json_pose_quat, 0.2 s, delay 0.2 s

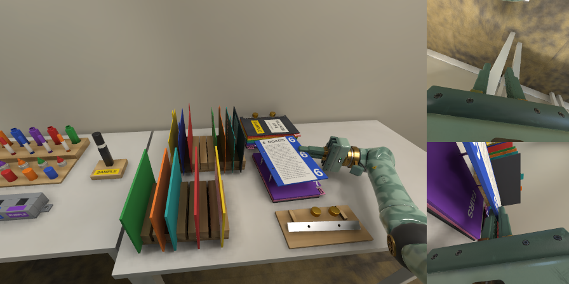R 577 -412 935, 49 87 -6, 1 6 100, 5. L 294 149 662, 19 -22 -96, 8 97 -21, 28. Base. Head -12 37. Camera 171 -19 1337, 78 -17 -61, -21 -98 0
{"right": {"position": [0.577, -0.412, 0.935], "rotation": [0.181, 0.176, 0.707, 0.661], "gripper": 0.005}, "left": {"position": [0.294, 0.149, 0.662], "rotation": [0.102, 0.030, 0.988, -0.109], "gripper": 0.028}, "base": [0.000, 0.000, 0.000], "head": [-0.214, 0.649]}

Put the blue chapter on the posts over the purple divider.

{"right": {"position": [0.577, -0.412, 0.929], "rotation": [0.180, 0.176, 0.706, 0.662], "gripper": 0.000}}
